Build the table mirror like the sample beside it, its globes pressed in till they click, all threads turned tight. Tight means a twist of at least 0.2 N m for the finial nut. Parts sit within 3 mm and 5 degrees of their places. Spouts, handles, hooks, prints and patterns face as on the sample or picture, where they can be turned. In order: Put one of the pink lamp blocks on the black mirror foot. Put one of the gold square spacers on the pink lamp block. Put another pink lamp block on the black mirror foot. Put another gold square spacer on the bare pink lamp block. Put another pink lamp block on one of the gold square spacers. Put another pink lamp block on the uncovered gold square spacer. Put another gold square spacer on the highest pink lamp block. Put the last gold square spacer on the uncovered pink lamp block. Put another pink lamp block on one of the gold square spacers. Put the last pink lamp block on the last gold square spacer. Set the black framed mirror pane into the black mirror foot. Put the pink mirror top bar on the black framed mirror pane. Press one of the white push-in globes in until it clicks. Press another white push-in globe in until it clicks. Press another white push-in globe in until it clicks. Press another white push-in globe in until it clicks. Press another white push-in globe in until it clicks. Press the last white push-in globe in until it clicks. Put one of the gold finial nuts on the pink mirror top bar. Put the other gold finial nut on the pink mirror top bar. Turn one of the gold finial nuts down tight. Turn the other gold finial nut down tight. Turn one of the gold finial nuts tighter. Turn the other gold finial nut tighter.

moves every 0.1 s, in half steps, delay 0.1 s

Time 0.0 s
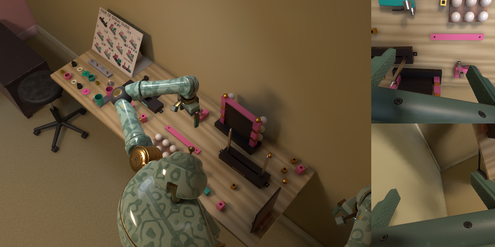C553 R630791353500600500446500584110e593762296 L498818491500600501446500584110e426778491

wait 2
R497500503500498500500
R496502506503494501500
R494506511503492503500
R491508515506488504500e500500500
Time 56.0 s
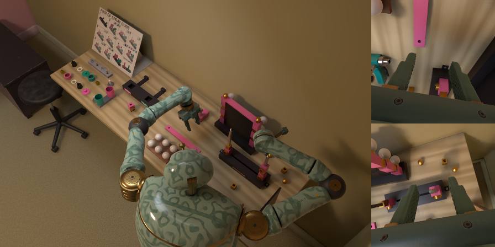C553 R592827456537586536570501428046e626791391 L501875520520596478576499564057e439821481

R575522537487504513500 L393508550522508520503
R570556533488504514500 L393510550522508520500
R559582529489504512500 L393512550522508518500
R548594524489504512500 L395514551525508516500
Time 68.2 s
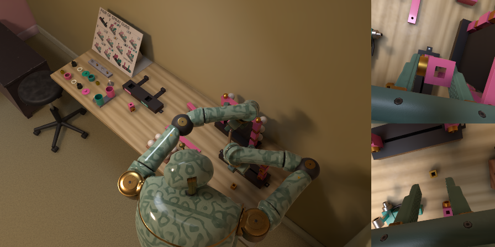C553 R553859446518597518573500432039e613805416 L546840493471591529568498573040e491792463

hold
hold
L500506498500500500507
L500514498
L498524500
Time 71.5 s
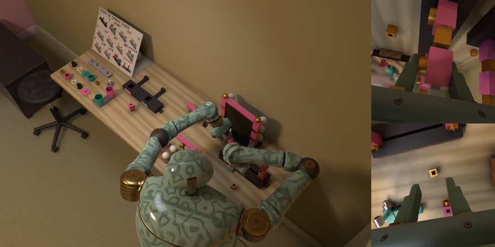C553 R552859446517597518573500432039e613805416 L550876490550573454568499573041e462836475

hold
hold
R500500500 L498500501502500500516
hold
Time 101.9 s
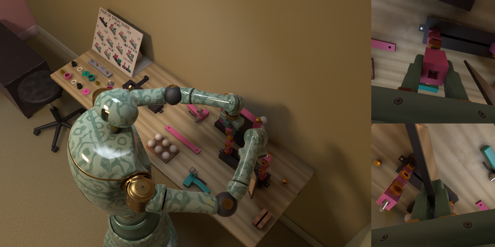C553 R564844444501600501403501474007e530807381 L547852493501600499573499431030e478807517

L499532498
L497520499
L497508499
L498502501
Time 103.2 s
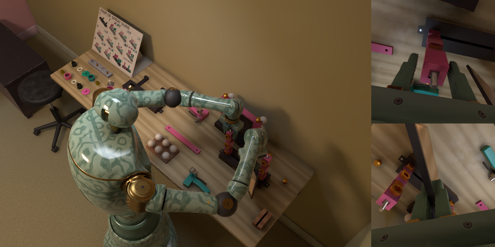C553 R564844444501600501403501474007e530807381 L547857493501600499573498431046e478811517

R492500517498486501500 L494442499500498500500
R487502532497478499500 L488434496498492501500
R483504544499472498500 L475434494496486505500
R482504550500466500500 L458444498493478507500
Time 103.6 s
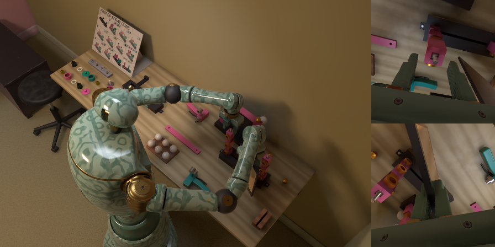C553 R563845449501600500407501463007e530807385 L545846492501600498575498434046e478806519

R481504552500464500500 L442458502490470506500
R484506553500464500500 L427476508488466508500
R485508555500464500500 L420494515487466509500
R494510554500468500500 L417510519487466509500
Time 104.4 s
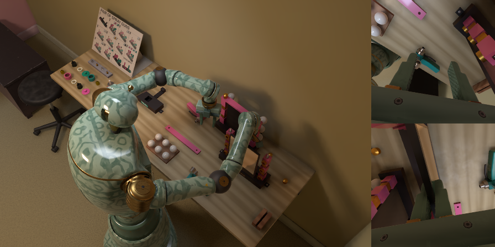C553 R561850470500600500431501427007e527811407 L517843498497598481597499475049e463806547

R528510532 L432542527485466502500
R520504520 L435546527485464502500
L437548528485464502500
L442548528486466500500
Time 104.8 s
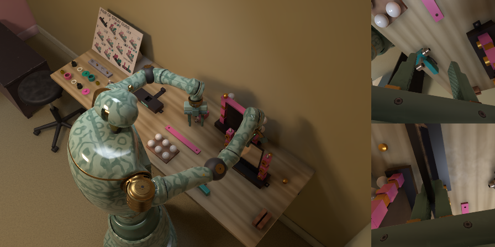C553 R567852477500600500432500427007e523807419 L504852504501595470600499501049e446815559

L444552528486466500500
L449556528486466500500e404540521
L453558527486466497500
L456562528488466496500
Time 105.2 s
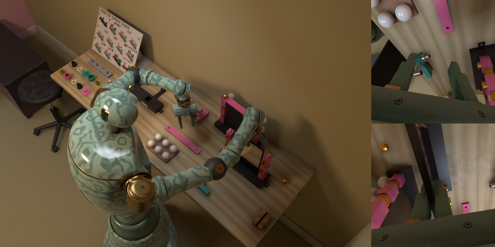C553 R567852476501600500432500427007e523807419 L493863510511592461597500526049e426823565

L462564529488466496500
L468568528487464494500
L475570528488464493500
L485572524488466493500
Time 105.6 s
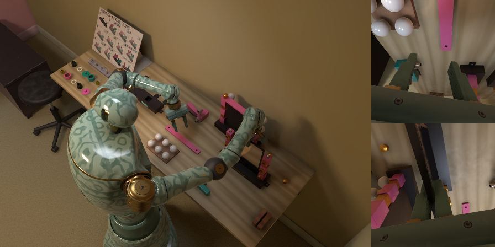C553 R567852476501600500432500427007e523807419 L486877516525587457587500550049e407827567

L494574520490466492500
L502568518490470492500
L506554513493476493500
L505536508497484495500
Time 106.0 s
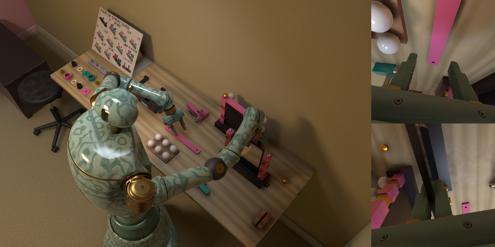C553 R567852476501600500432500427007e523807419 L485892521539582458573501568049e396830565

L502516503499492498500
hold
hold
hold
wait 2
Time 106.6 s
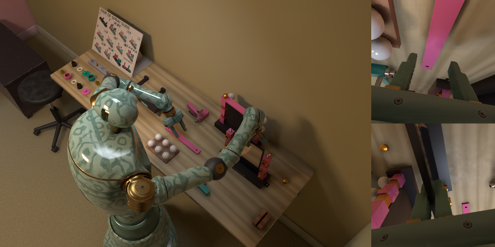C553 R567852476501600500432500427007e523807419 L486895521542581459570500572049e395832563

L501498497
hold
hold
hold
L501512497
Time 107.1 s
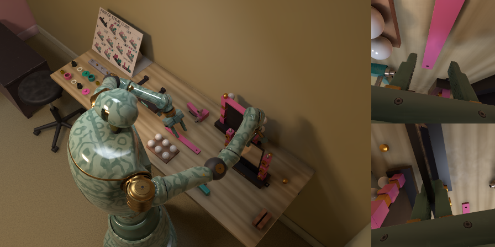C553 R567852476501600500432500427007e523807419 L486895521542581459570500572049e395832563

L502526496
L503540493
L503544493
L503538493499498498500
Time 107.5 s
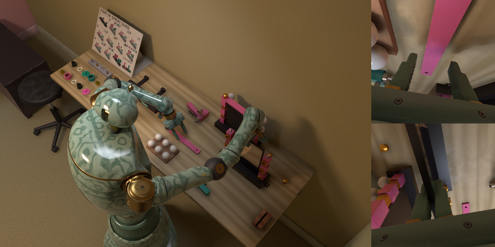C553 R567852476501600500432500427007e523807419 L487901520542581459570501572049e396835561

L502528496
L501516497
hold
hold
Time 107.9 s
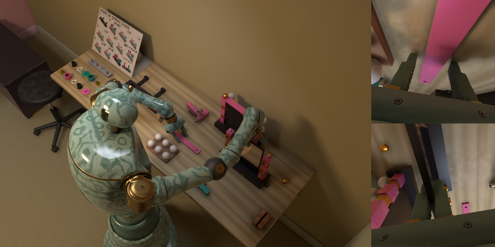C553 R567852476501600500432500427007e523807419 L488906520543580459569500572049e397839559

L498498501500500500460
L498498501500500500460
L500498500500500500462
hold
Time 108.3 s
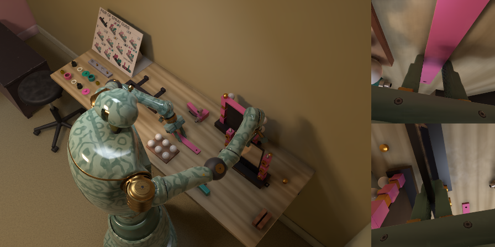C553 R567852476501600500432500427007e523807419 L488906520543581459569500572029e397839559

L499496498
R497498499 L499482498
R497500499 L498462497
R499502498 L497436492
R500504500 L498416485
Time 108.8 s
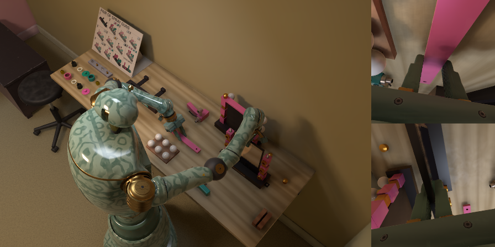C553 R567852476501600500432501427007e523807419 L487901519543581459569500572029e397837560

R498504501 L502404477
R497506499 L508398469500500500500
R499504498 L519400462
R499504498 L529402460
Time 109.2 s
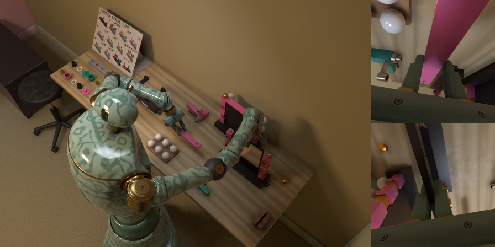C553 R567854477501600500432501427008e523808419 L488881514543581459569500572029e397831564

L539408456
L548414453
L557420452
L563424450
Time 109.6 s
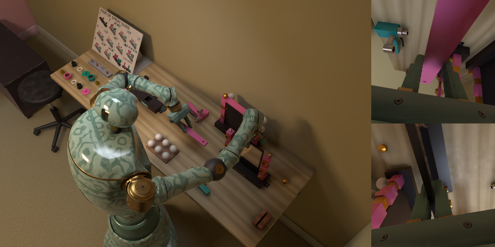C553 R567855477501600500432501427007e522808419 L497862505542581459569500572029e410830565

L570432450
L575438450e604494467
L571448455
L561460461
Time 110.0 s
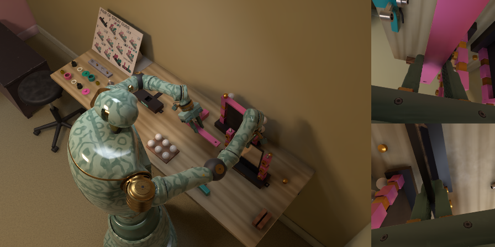C553 R567855477501600500432501427007e522808419 L511849495542581459570501572029e431828561

L542474473
L529480482499498498500
L513488491
hold
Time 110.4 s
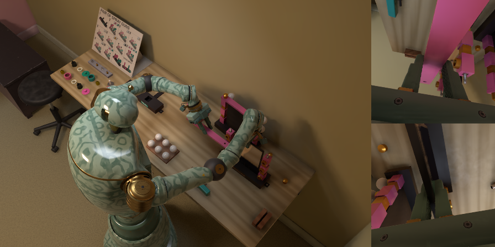C553 R567855477501600500432500427007e522808419 L520844489542581459569501572029e444826555

hold
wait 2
R499506498
R499514498
R499520498
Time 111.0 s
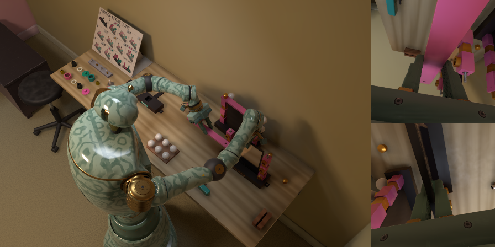C553 R567856476501600500432501427008e522809419 L520844489542581459569501572029e444826555

R500520500
R497516499
R497510499
hold
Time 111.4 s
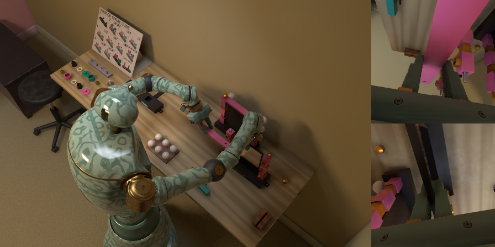C553 R567860477501600500432501427007e522811419 L520844490542581459569501572029e444826555

hold
hold
R498500501500500500510
R498500501500500500508
hold
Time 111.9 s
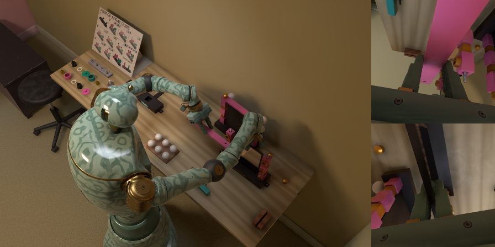C553 R567861476501600500432501427018e522811419 L520844490542581459569501572029e444826555

R499498498
R499488498
R499472498
R500454500
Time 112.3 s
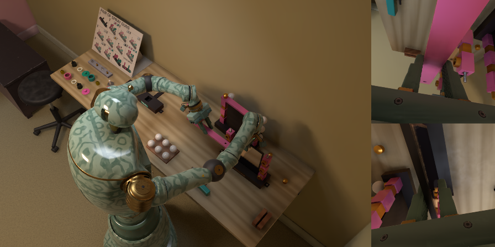C553 R567860476501600500432500427016e522811419 L520844490542581459569501572029e444826555

R499438498
R499428491
R499430477
R502440451 L510498496
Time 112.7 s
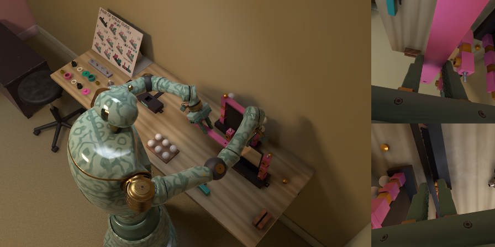C553 R567848476501600500432501427016e523806418 L520844490542581459569501572029e444826555

R506456423 L529494489
R509472402 L554492480
R507486389 L571488474
R507494384 L583486471
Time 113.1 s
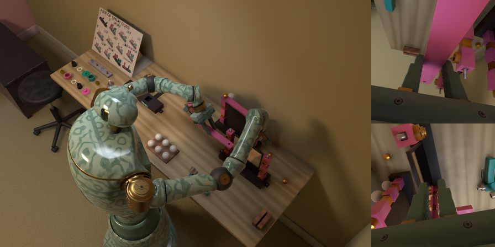C553 R568838462501600500432501427016e528805404 L526843488542581459569501572029e449825552

R507500384e509496388 L588484470
R507502396 L591486468502498499500
R505502414 L592488470
R501502442 L592490470
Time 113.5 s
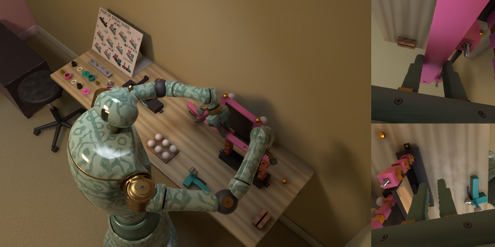C553 R570838439501600500432501427016e531805381 L544841481541581459569501572029e463821540

R500500474 L586494471
L577496475
L564498481
L541500486
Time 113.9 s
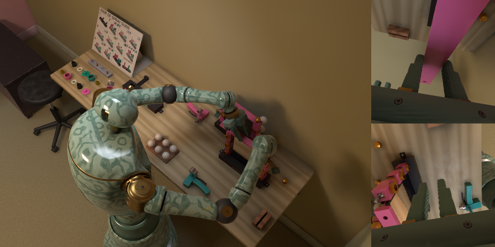C553 R570838431501600500432501427016e530805375 L562840475541581459569501572029e474814524

L519498493
hold
hold
hold
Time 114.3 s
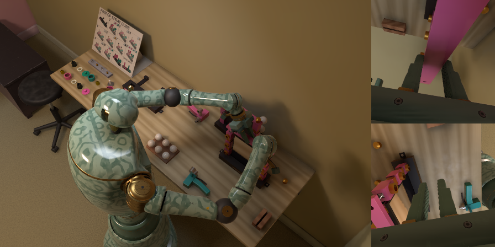C553 R570838431501600500432500427016e530805375 L568840473542581460569501573029e477811518

hold
R499500498
L498500501
L498504501499500498500
L498506501
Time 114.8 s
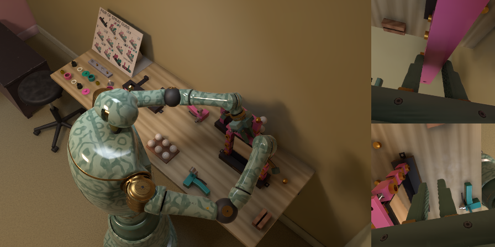C553 R570838431501600500432500427016e530805375 L568840473542581460569501573029e477811518

L499506498
L499506498
L499508498
L497508499
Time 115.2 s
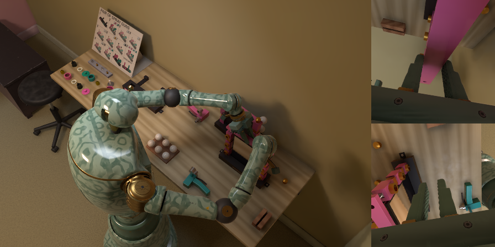C553 R570838431501600500432500427016e530805375 L568842473543581459569501573029e477813518

L497508499
L498504501
hold
hold
